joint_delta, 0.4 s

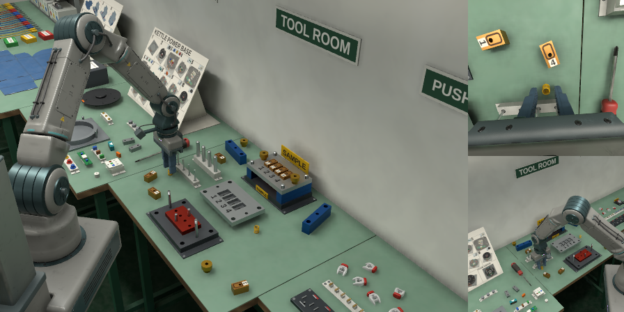R joints 1 42 -23 107 27 36 6, 530 -152 32, 0 0 -100, 72 69 0, 30. Torso joints 512. Base. Camera -789 -605 943, 83 15 -53, 18 -98 0

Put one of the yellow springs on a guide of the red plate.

R506514509498507487495500 B500500500
